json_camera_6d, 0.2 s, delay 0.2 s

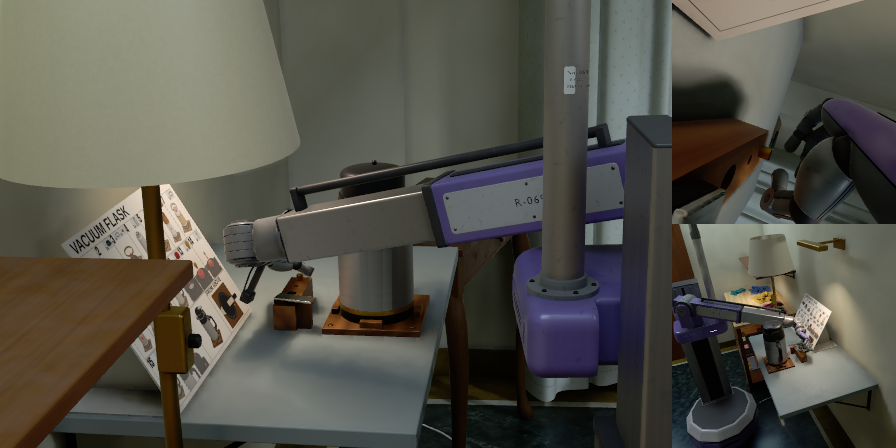R -58 79 1946, 78 29 56, -51 -23 83, 8, tips 18 29 104, 18 66 105, 6 37 87, -8 31 78, -19 32 71. Base. Camera 694, -4 -96 -28
{"arm": {"position": [-0.058, 0.079, 1.946], "rotation": [-0.372, 0.927, 0.035, -0.506, -0.235, 0.830], "gripper": 0.008, "thumb": [0.018, 0.029, 0.104], "index": [0.018, 0.066, 0.105], "middle": [0.006, 0.037, 0.087], "ring": [-0.008, 0.031, 0.078], "little": [-0.019, 0.032, 0.071]}, "base": [0.000, 0.000, 0.000]}

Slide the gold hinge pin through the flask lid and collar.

{"arm": {"position": [-0.058, 0.081, 1.946], "rotation": [-0.372, 0.928, 0.035, -0.506, -0.234, 0.830], "gripper": 0.008, "thumb": [0.018, 0.029, 0.104], "index": [0.018, 0.066, 0.105], "middle": [0.007, 0.036, 0.087], "ring": [-0.008, 0.031, 0.077], "little": [-0.018, 0.032, 0.071]}, "base": [0.000, 0.000, 0.000]}
